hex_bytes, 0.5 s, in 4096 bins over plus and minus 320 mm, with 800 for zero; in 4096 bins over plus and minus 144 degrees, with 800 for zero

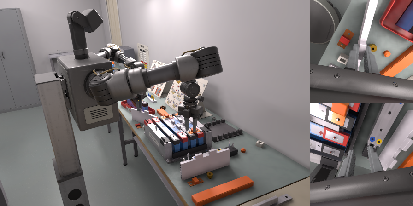R 136 561 1076, 0 100 1, 84 0 -55, 28. L -154 630 1554, 0 100 0, 72 0 69, 13. Base. Camera 726, -3 36 93, 100 8 0

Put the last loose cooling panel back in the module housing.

751AAB8048007FE99EBF3800800800800800800FFF800800800
